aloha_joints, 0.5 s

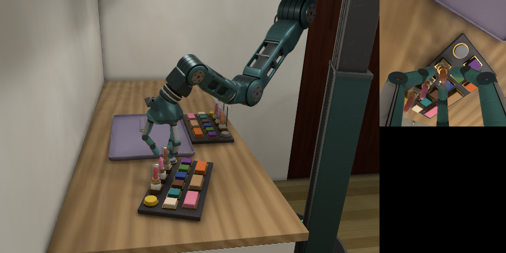R joints -60 42 78 -23 -87 -148, 394 459 85, 0 0 -100, -92 -38 0, 34, tips 0 -25 152, 22 13 152, -22 13 152. Torso joints 591. Base. Camera 90 1280 510, 25 -89 -37, -96 -28 2
[-1.050, 0.732, 1.364, -0.405, -1.514, -2.585, 0.23, 0.000, -0.025, 0.152, 0.022, 0.013, 0.152, -0.022, 0.013, 0.152, 0.591, 0.000, 0.000, 0.000]

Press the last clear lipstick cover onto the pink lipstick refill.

[-0.984, 0.795, 1.493, -0.449, -1.714, -2.605, 0.16, 0.000, -0.023, 0.152, 0.018, 0.011, 0.151, -0.018, 0.011, 0.151, 0.591, 0.000, 0.000, 0.000]
